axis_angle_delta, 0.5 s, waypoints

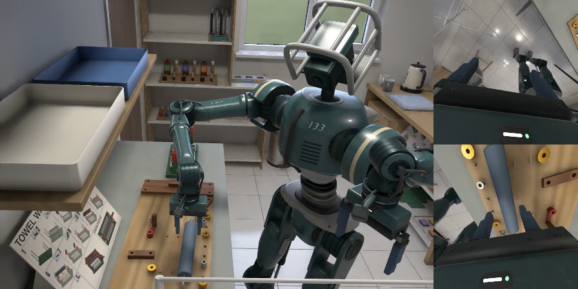R 442 -96 110, 0 0 -100, 84 -55 0, 56. L 298 388 371, 0 0 -100, 0 -100 0, 110. Base. Camera 864 690 887, -48 -74 -47, -85 53 4

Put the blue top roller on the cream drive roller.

right position: 0.2 -0.2 -7.5; rotation: 0.45 -0.87 0.17 0.1
left position: 0.0 0.0 0.0
base: 0.0 0.0 0.0
